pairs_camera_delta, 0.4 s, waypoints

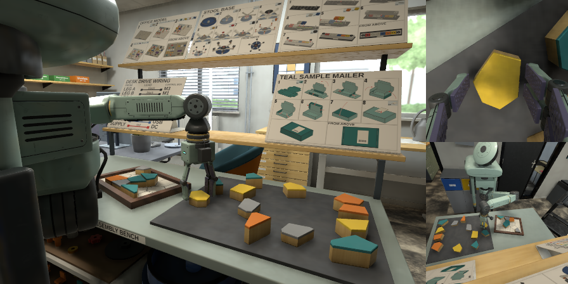R -43 144 701, -1 98 18, 85 -9 53, 67. Base. Camera 310, 1 -98 -18

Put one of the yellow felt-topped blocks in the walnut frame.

position x=+0 y=+3 z=+0 rotation rx=-0.3 ry=+0.0 rz=+0.1 grip=-40 | base forward=+0 left=+0 turn_left=+0.0
